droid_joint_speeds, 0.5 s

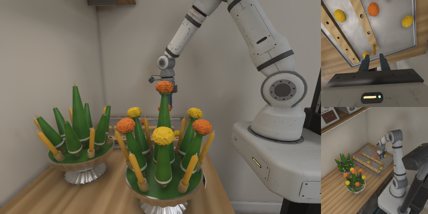R joints 34 25 116 -2 43 -18, 425 -258 934, -8 2 -100, -26 -96 0, 30. Torso joints 506. Base. Camera 441 547 1156, 3 -96 -26, -100 -4 0

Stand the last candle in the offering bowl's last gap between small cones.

[0.00, 0.15, 0.04, -0.01, -0.19, 0.01, 0.80, 0.000, 0.000, 0.000, 0.000]
